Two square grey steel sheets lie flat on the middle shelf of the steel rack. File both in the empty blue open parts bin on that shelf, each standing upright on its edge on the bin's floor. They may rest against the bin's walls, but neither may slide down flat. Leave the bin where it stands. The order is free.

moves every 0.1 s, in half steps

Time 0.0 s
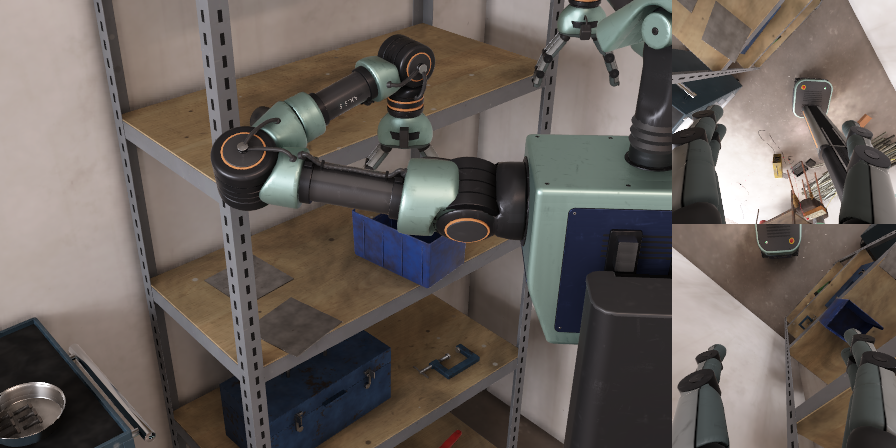C531 R616665646500600500401500512126t500425646i512574647m488574647e639629573 L527685575500600500599500488126t500575645i512426647m488426647e466649530

R504500493 L502498497t500499500i500501500m500501500
L507504500501502498500t500495500i500505500m500505500e499492497
L516516508501504494500i500505500m500505500e500482496
L522536522502504489500t500497500i500501500m500501500e501502505
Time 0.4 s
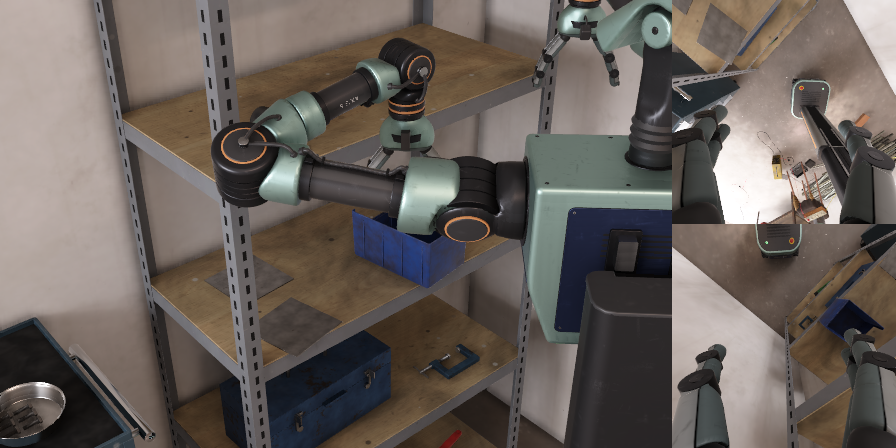C531 R616665646500600500401500512126t500425646i512574647m488574647e639629573 L528686576502600501599499486123t500571646i512430647m488430647e466647529

L524556538504506486500t500493503i500505502m500505502e500526516
L517570550507506488500t500499500i500501500m500501500e500554523
L505574554510504492500t500494501i500506501m500506501e502592527
Re499494497 L495578555512500496500t500488502i500510502m500510502
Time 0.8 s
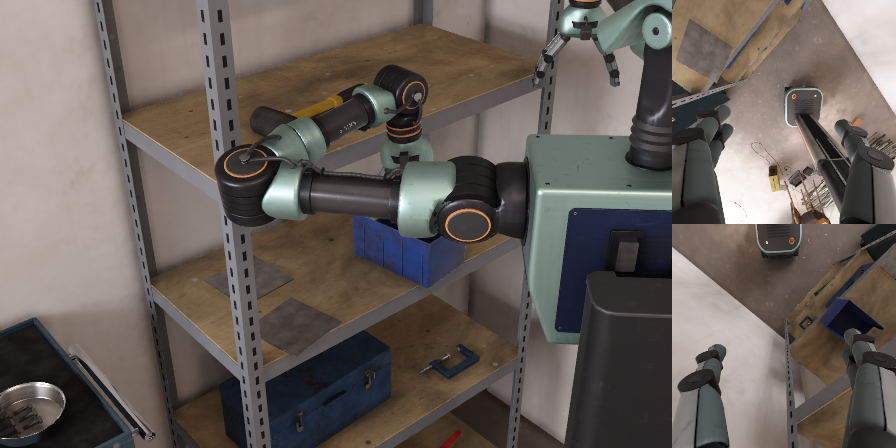C531 R616665646500600500401500512126t500425646i512574647m488574647e639630574 L531702588510599505598490482114t500566647i512435648m488435648e466657534

L482582557513498501500t500502499i500499499m500499499
L473584556515498502500
L470584554517498503500i500494498m500494498
L462586554519496504500
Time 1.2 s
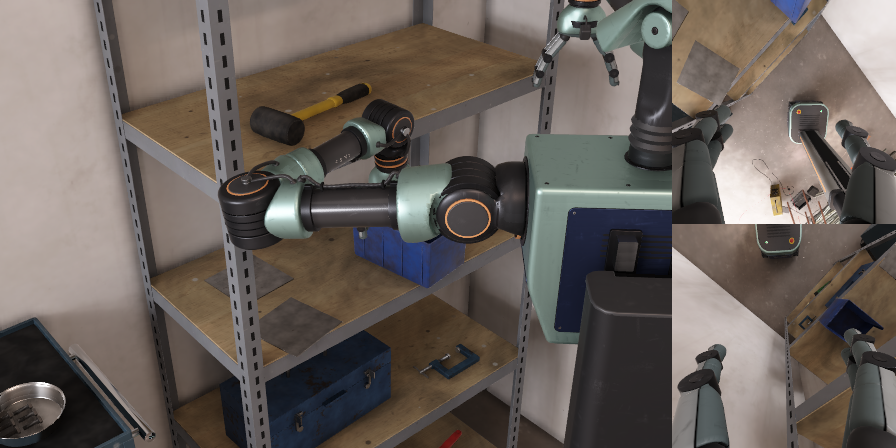C531 R616665646500600500401500512126t500425646i512574647m488574647e639629573 L525720601509599515598494483118t500568646i512433647m488433647e467668533

L456586553520496502500
L452586553520496502500
L449582549521496503500
L446582547522494502500
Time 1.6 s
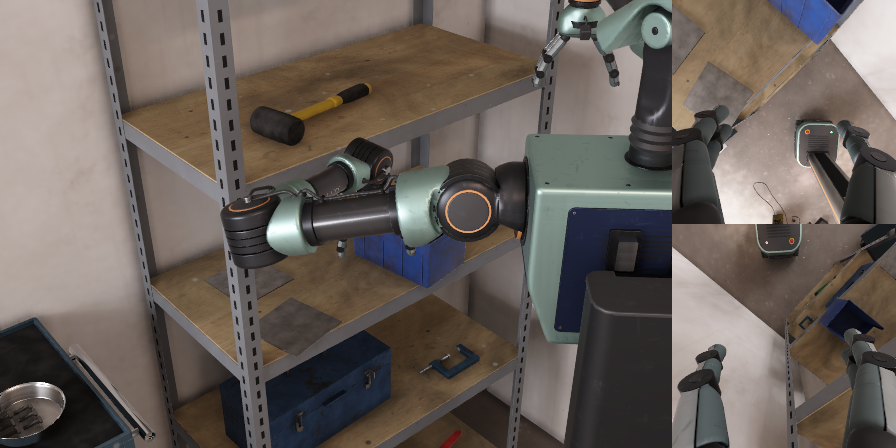C531 R616665647500600499401500512126t500425646i512574647m488574647e639630574 L515739613507596528599497485119t500569646i512433647m488433647e467675530

L441578544524494503500
L436576543526494504500
Re499494497 L432574543527494502500
L427570540527494502500
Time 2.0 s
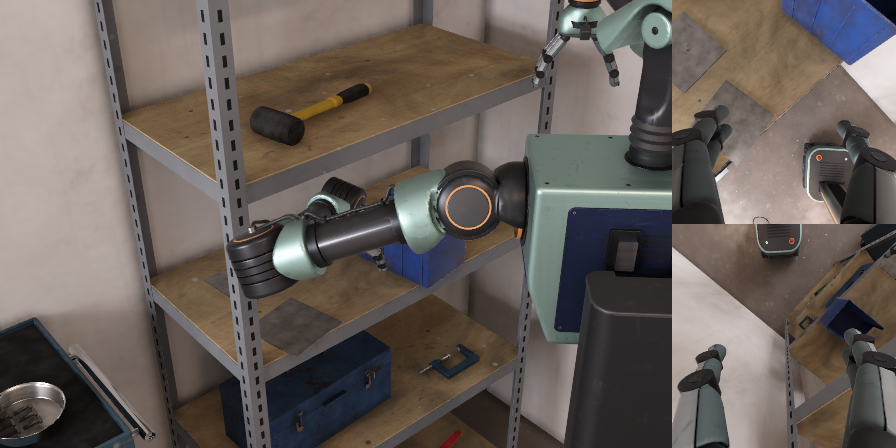C531 R616665646500600500401500512126t500425646i512574647m488574647e639629573 L501755623504589544599501489119t500569646i512432647m488432647e470685524

L422568540528494500500
L421564539529492501500
L419562538531490502500
L420558536530488504500
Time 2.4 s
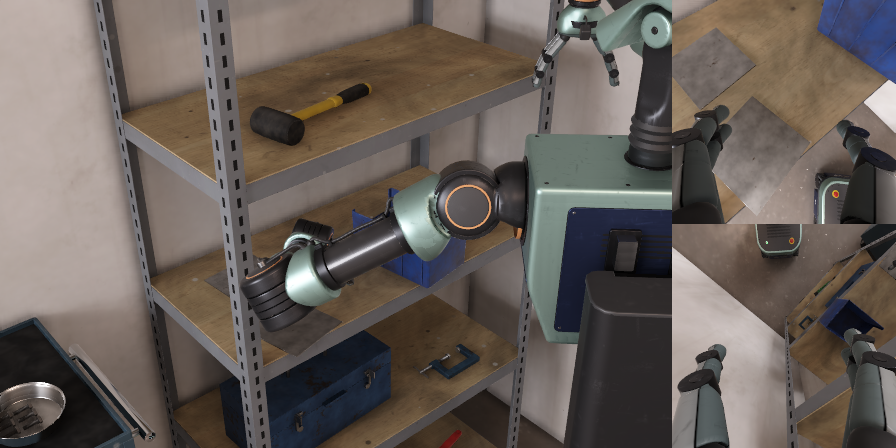C531 R616665646500600500401500512126t500425646i512574647m488574647e639629573 L483769631500579562600504495119t500569646i512432647m488432647e475697520

L428552531530488504500
L438542526526488504500
L455530517520490502500
L472516511512494503500
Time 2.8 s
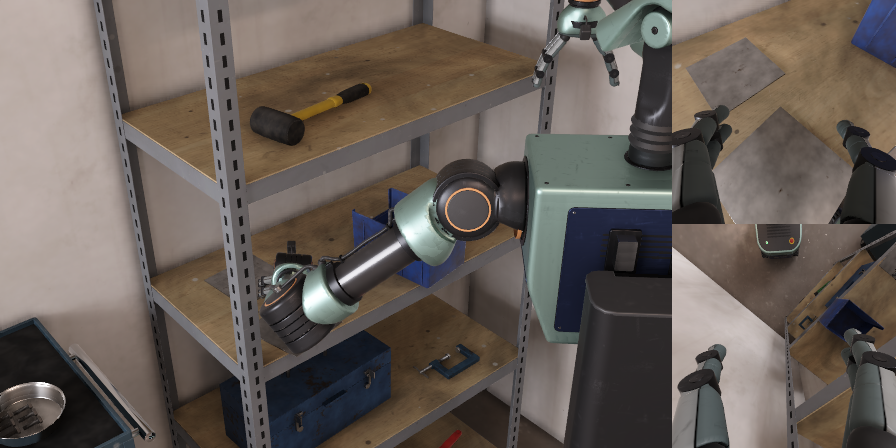C531 R616665646500600500401500512126t500425646i512574647m488574647e639629573 L471778636494568573600506503119t500569646i512432647m488432647e482707520

L490504505508496502500
hold
hold
hold
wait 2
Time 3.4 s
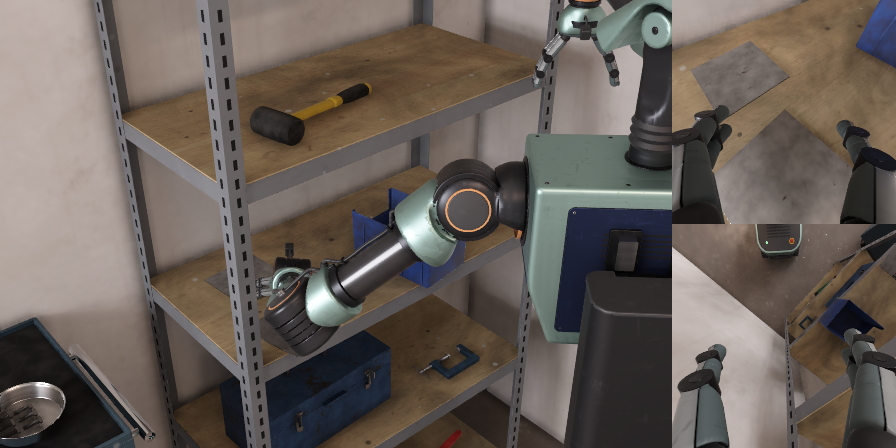C531 R616665646500600499401500512126t500425646i512574647m488574647e639629573 L470778637492567574600507504119t500569646i512432647m488432647e483709520

L503494495
L503492495
hold
hold
hold
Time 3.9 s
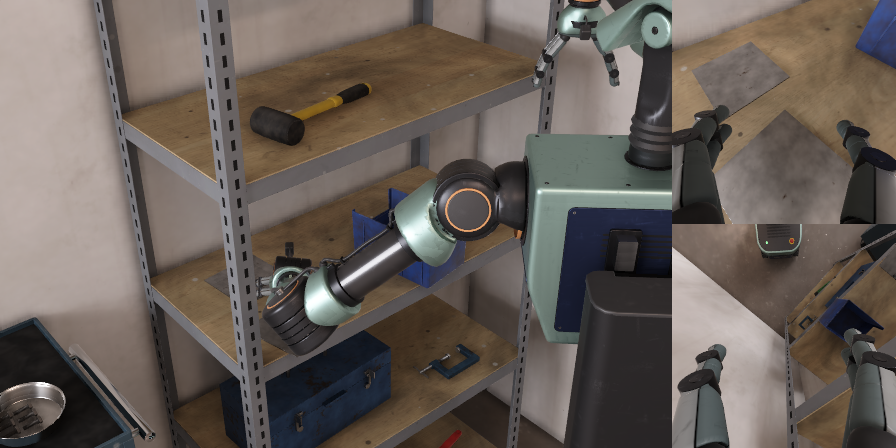C531 R616665646500600499401500512126t500425646i512574647m488574647e639629573 L470778637492567574600507504119t500569646i512432647m488432647e483708520

L502508497
L500522493
L498528492
L500526493
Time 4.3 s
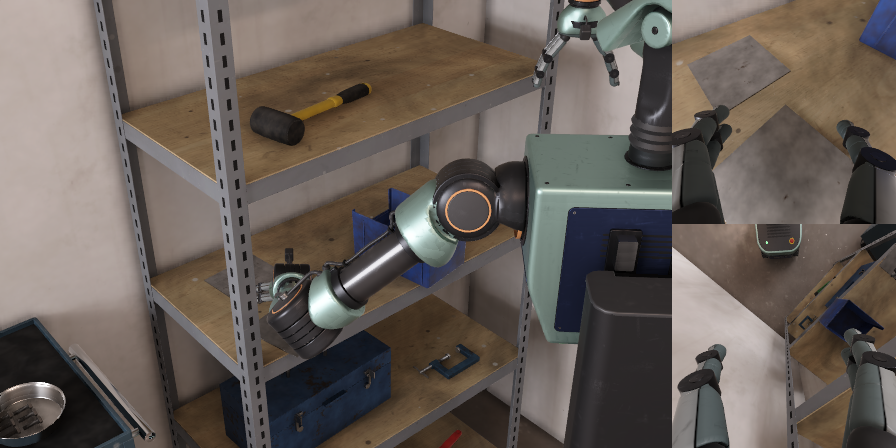C531 R616665646500600499401500512126t500425646i512574647m488574647e639629573 L470781636492567574600507504119t500569646i512432647m488432647e485711520

L500524496
L500522496
L502516497
L502512497
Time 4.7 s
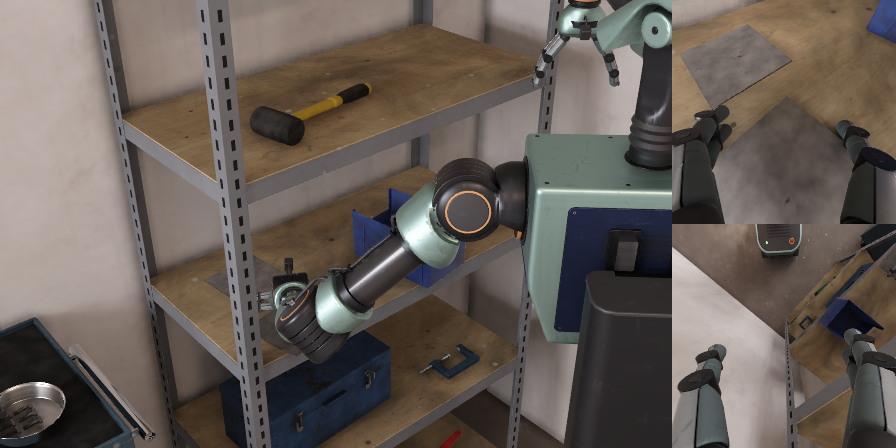C531 R616665646500600499401500512126t500425646i512574647m488574647e639629573 L469787636492566574600507504119t500569646i512432647m488432647e488714521

L502510497
L501506498
hold
L502502497
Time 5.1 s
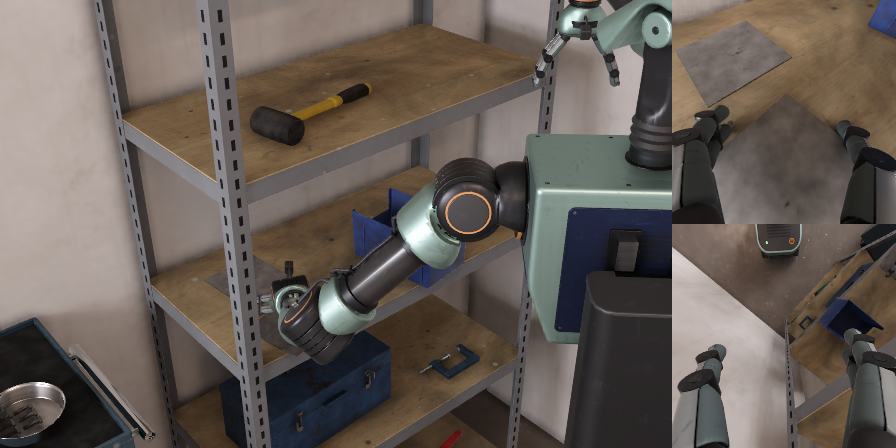C531 R616665646500600500401500512126t500425646i512574647m488574647e639629573 L469789636493566574600506504119t500569646i512432647m488432647e489715522

hold
hold
L504502489
L506504478
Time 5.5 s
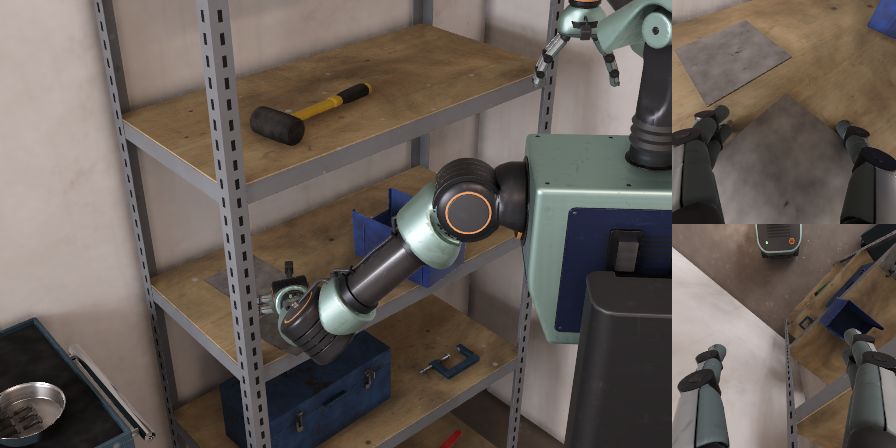C531 R616665646500600499401500512126t500425646i512574647m488574647e639629573 L470789636493566575600506504119t500569646i512432647m488432647e489715522

L508504472
R502498492 L510504468496500502500
L513504466495500501500t500501499
L517504464493500500500
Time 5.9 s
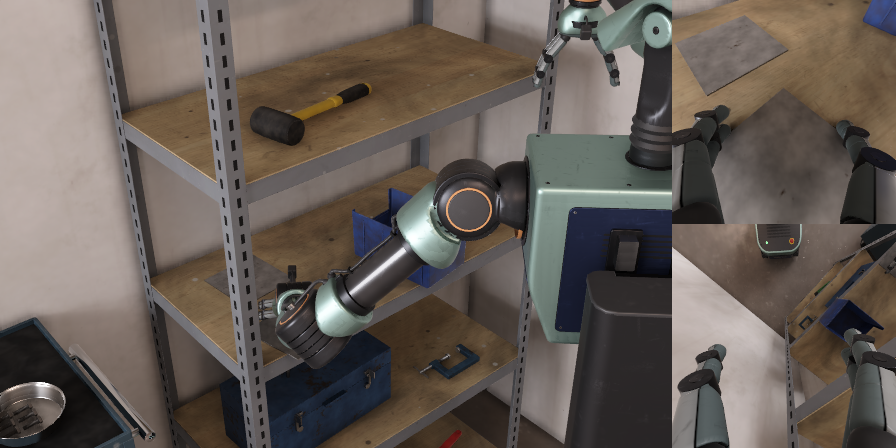C531 R616665646500600499401500512126t500425646i512574647m488574647e639629573 L471789632493567574600506505120t500569646i512432647m488431646e487713517

L520502463492498502500
L520502463m500502501
L517502468495498501500
L512502472495500501500m500503501
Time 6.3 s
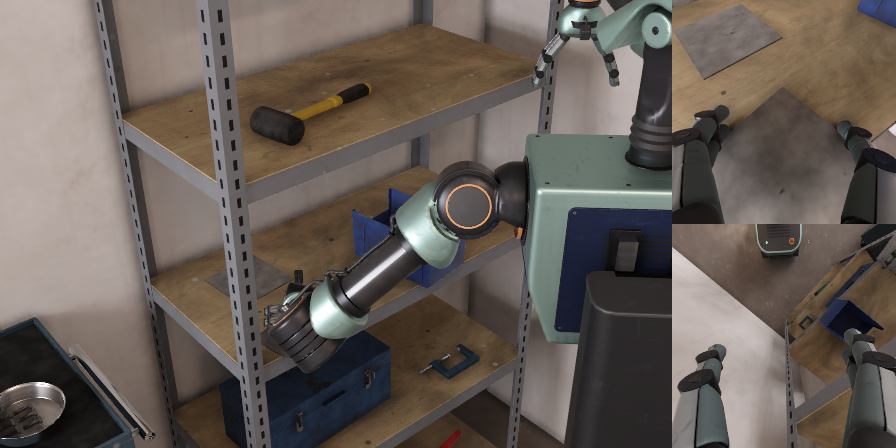C531 R616665646500600499401500512126t500425646i512574647m488574647e639629573 L475789625492569572600505506121t500569645i512432647m488430646e485711513

L508492484t500500501
L502482492m500504501
L503466499
L503460499m500501500
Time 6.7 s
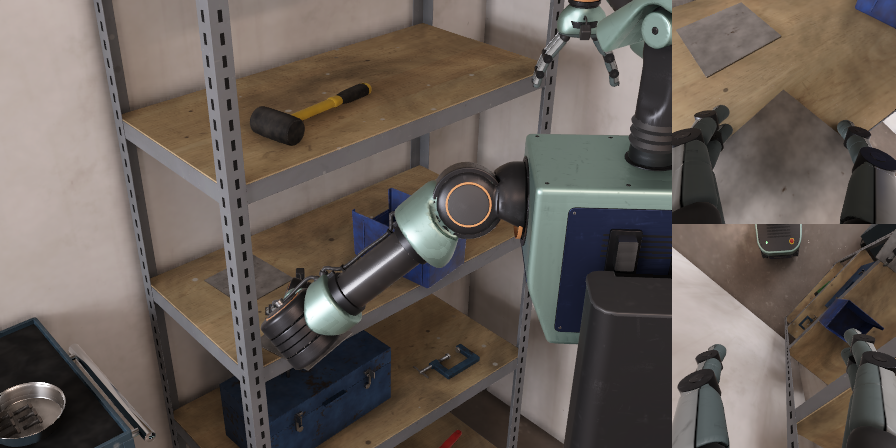C531 R616665646500600499401500512126t500425646i512574647m488574647e639629573 L476787624492571570600506505120t500570646i512432647m488433647e482707511

L503470499m500499500
hold
L502494497
hold
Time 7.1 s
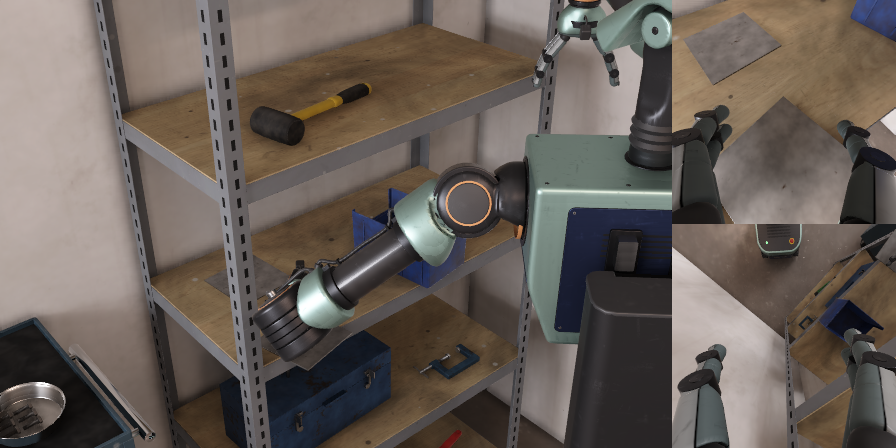C531 R616665646500600500401500512126t500425646i512574647m488574647e639629573 L476782624492571570600506505120t500569646i512432647m488432647e480704512

hold
L512490496496494488500t500496500i500504500m500503500
L523480493490486473500t500488500i500512500m500511500
L537468489485478458500i500512500m500511500
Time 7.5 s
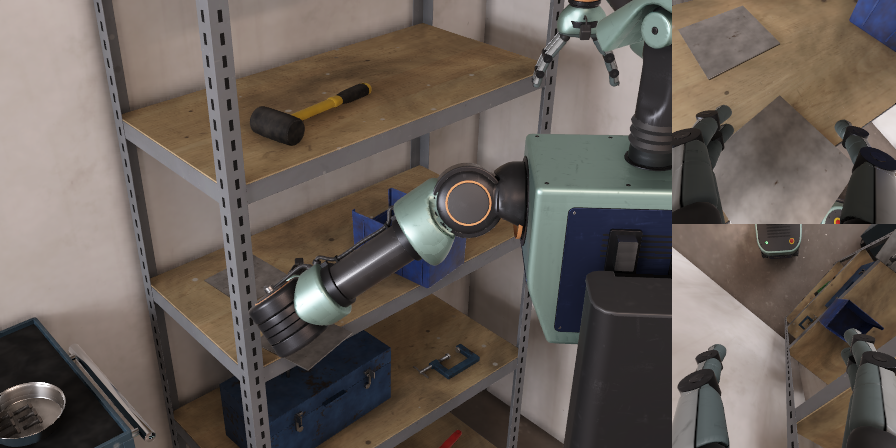C531 R616665646500600500401500512126t500425646i512574647m488574647e639629573 L478781623495573568599498510110t500565646i512437647m488437647e478702512

L546464486480470448500t500491500i500511500m500510500
L554460484474466438500t500495500i500512500m500511500
L561460481472462434500t500496500i500512500m500511500
L562464479470460433500t500495500i500512500m500511500
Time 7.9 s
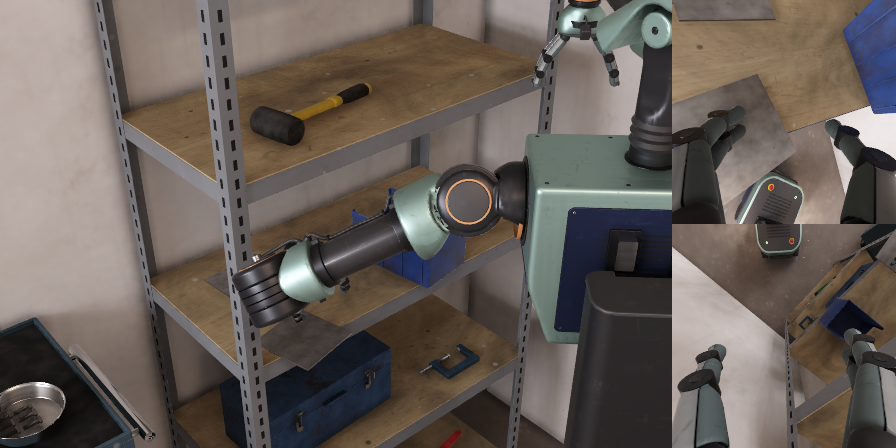C531 R616665646500600499401500512126t500425646i512574647m488574647e639629574 L489774620513582556585462536086t500555646i512452647m488450647e472691516

L564470475469460432500t500493500i500512500m500511500
L561478472469460432500t500492500i500512500m500511500
L559486468470458433500t500491500i500512500m500512500
L556494466470458433500t500491500i500505500m500512500
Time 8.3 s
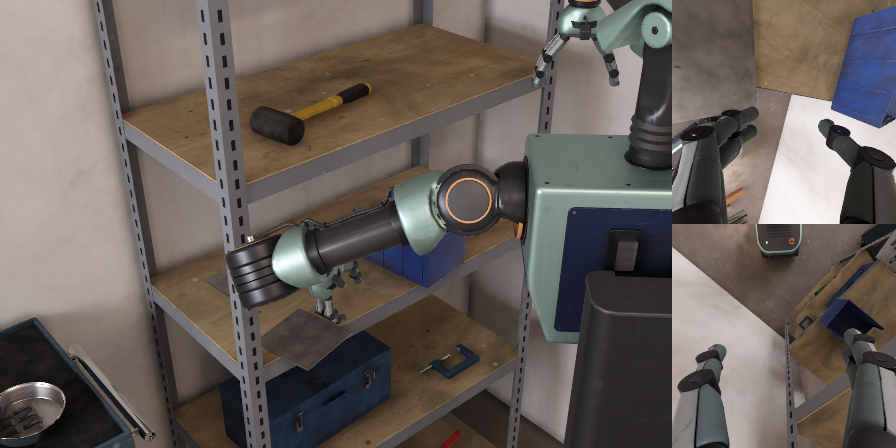C531 R616665646500600499401500512126t500425646i512574647m488574647e639630574 L502770615538581545545441567064t500546646i512466647m488463647e470686518

L551498465470458433500t500491500i500505500m500505500
L545504464472458434500t500490500i500504500m500505500
L540508461472456434500t500489500
L535512461470456433500t500496499i500504499m500506499
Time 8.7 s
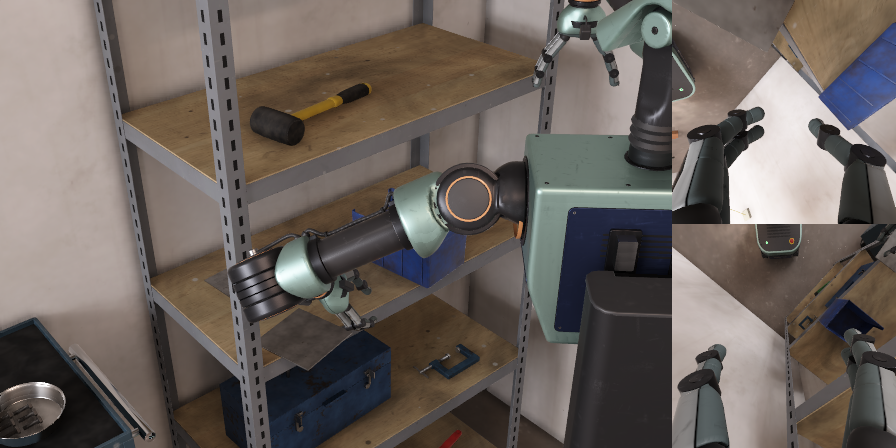C531 R616665646500600499401500512126t500425646i512574647m488574647e639629574 L511771609558569544501446584049t500536646i512471647m488470647e471690514

L529516459470458433500t500488497i500510498m500511498
L525516459472460434500t500496499i500502499m500502499
L520516456475458433500t500498500i500498500m500497500
L512516456475458433500t500502501i500495501
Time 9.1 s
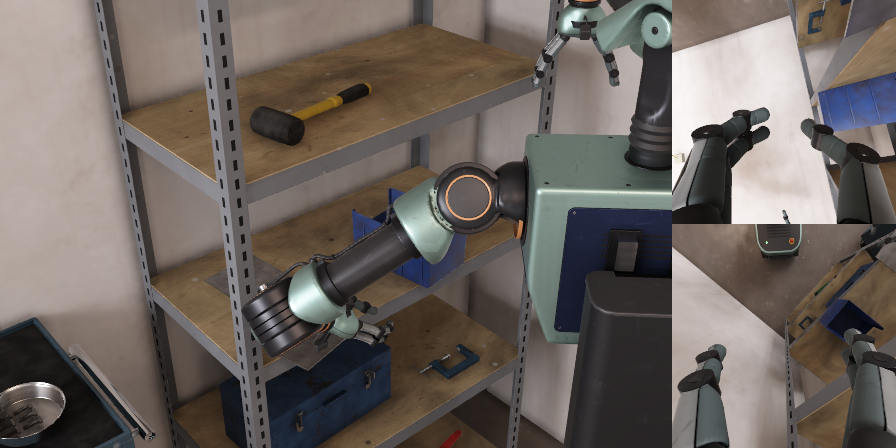C531 R616665646500600499401500512126t500425646i512574647m488574647e639629574 L517774600572544554449481584035t500528645i512475646m488475646e477700505

L507516457475458433500
L501514459476456432500
L493514461479456434500
L486518461480454432500
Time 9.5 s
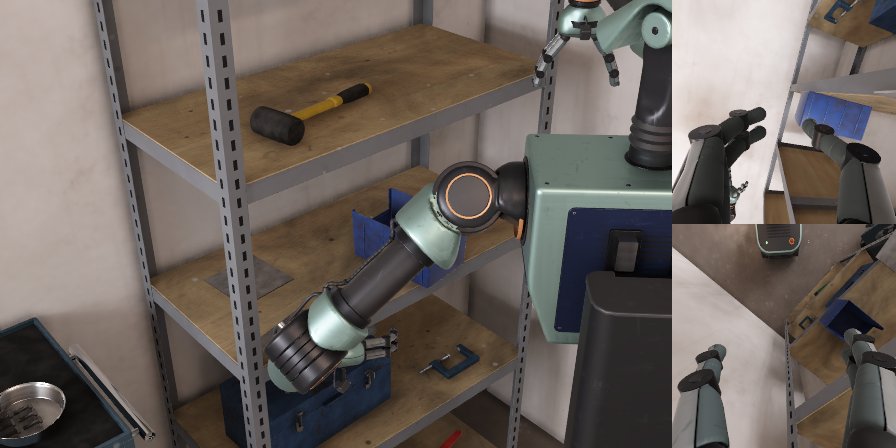C531 R616665646500600499401500512126t500425646i512574647m488574647e639630574 L517777593568520571427525563039t500529645i512472646m488472646e486708496

L481518465480454432500
L474518470482454433500
L467518473484454434500
L460522478485452432500
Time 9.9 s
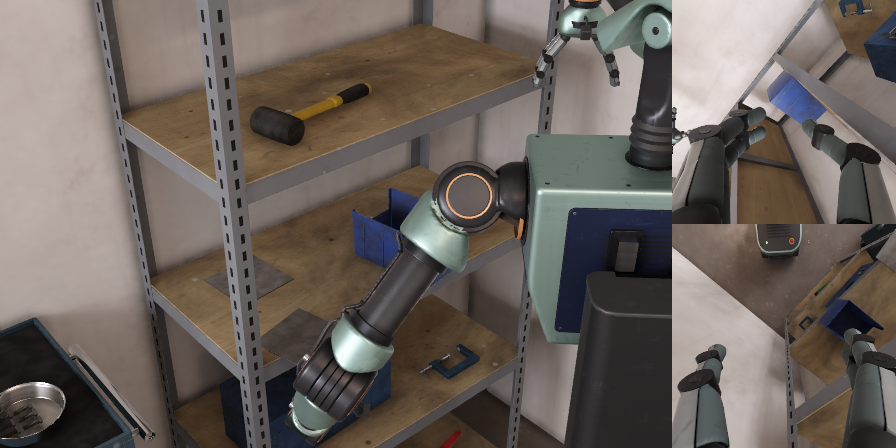C531 R616665646500600499401500512126t500425646i512574647m488574647e639630574 L510781587546502589434567533039t500529645i512472646m488472646e497716489

L454524484485454432500
L444526492486454433500
L438530498489452433500
L439530505490454435500
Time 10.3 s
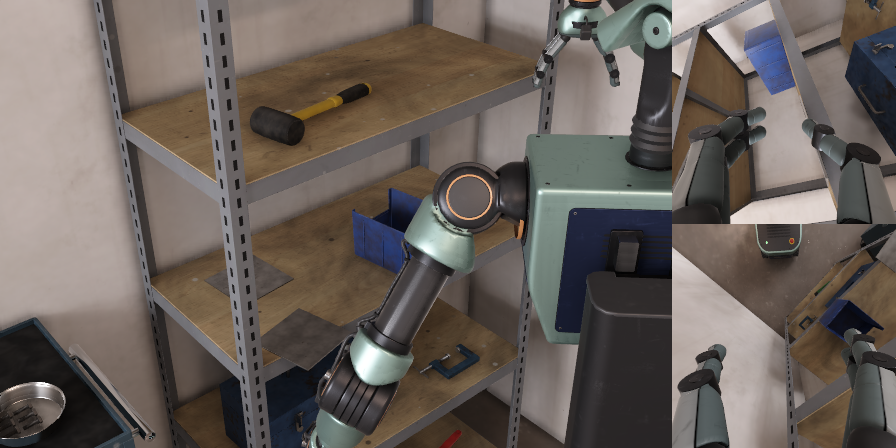C531 R616665646500600500401500512126t500425646i512574647m488574647e639630574 L498787585513497599468594507039t500529645i512472646m488472646e505721488

L443528513492460444500
L455522520495470457500
L474512524499482474500
L488504516499492490500
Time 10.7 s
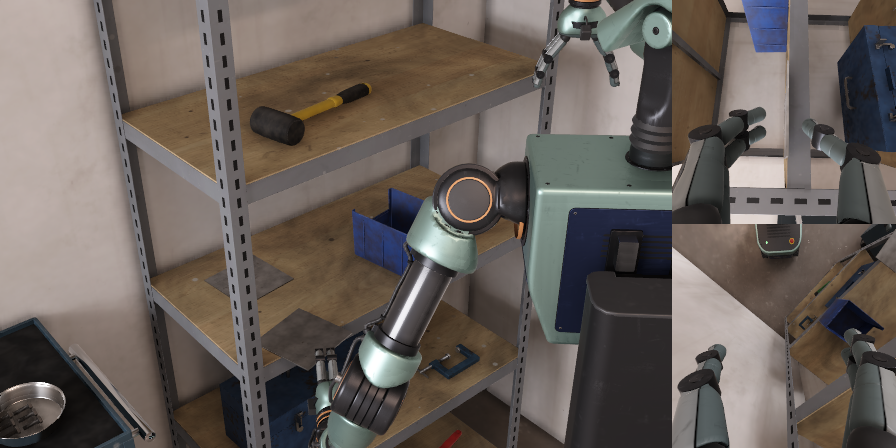C531 R616665646500600500401500512126t500425646i512574647m488574647e639630574 L488792589491499600497600500039t500529645i512472646m488472646e508724492

L499498506499498497500
hold
L502496497
L500498500t500496500i500504500m500504500
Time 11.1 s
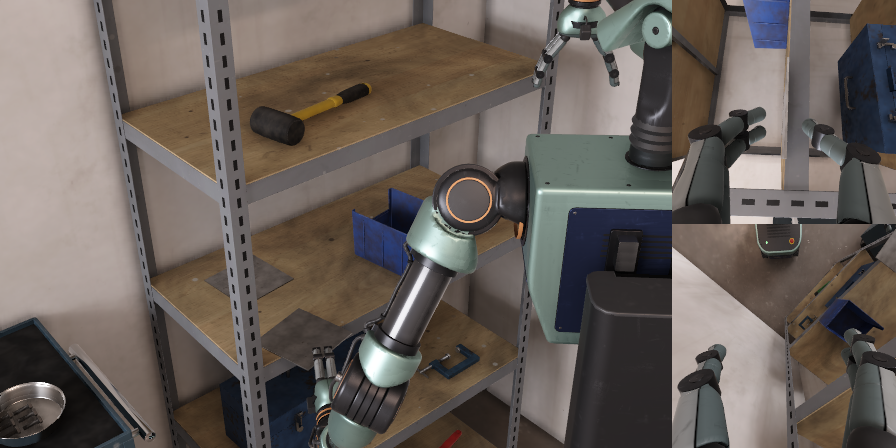C531 R616665646500600500401500512126t500425646i512574647m488574647e639630574 L487792590490500599500600500039t500529645i512472646m488472646e508724492

L501498510t500495500i500505500
L501498522m500504500
L500496528t500495500i500505500m500504500
L497496528t500495500i500505500m500504500
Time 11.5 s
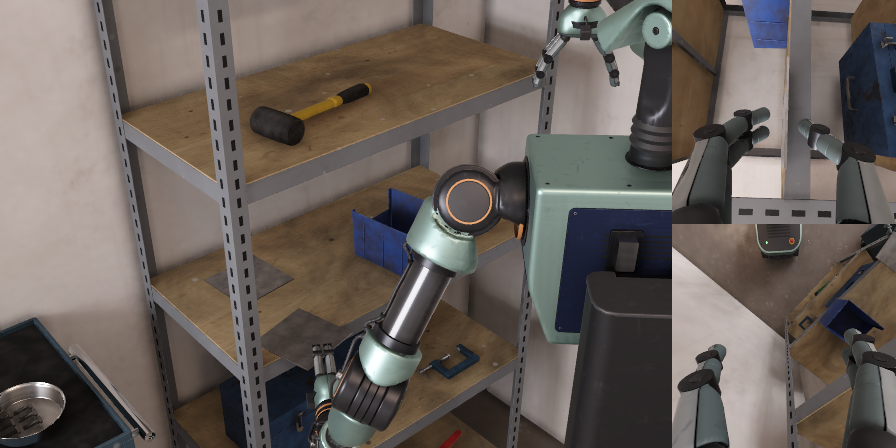C531 R616665646500600500401500512126t500425646i512574647m488574647e639630574 L487792594490500599500600500029t500524645i512477646m488477646e508725495

L497498528i500505500m500504500
L498498527t500496500i500505500m500504500
L500498523t500496500i500505500m500504500
L500498516t500496500i500505500m500504500
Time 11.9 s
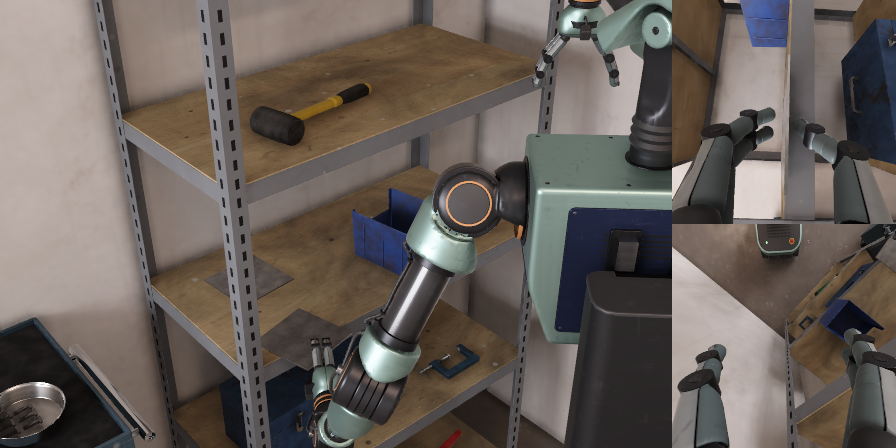C531 R616665646500600499401500512126t500425646i512574647m488574647e639630574 L486792600490500599500600500019t500518645i512483646m488481646e508727499

L501496510t500496500i500505500m500504500
Lt500496500i500505500m500504500
Lt500496500i500505500m500504500
L502498497t500496500i500505500m500504500
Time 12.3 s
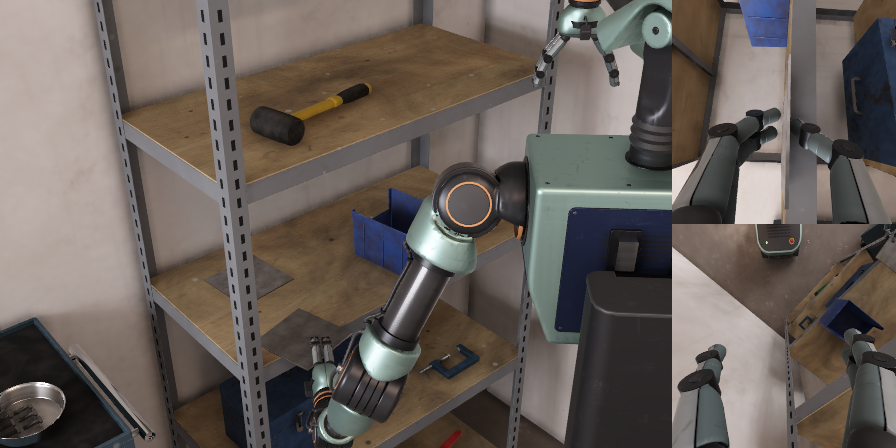C531 R616665646500600499401500512126t500425646i512574647m488574647e639630574 L486792602490500599500600500009t500514645i512489647m488486646e508727500

Lt500496500i500505500m500504500
Lt500501500i500505500m500504500
Lt500501500i500504500m500504500
Lm500504500
